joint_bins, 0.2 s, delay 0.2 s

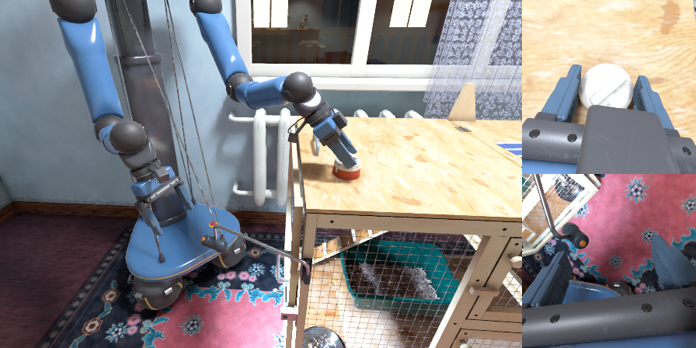R joints 6 10 101 13 -94 163, 547 -216 777, 30 20 -94, 26 -96 -12, 94. L joints -10 41 66 -28 -76 42, 772 189 900, 56 35 -75, 54 -84 1, 64. Torso joints 588. Camera 1132 -424 1222, -67 57 -48, 65 76 0

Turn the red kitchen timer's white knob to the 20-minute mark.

128 128 128 128 128 128 255 124 150 85 114 123 173 144 128
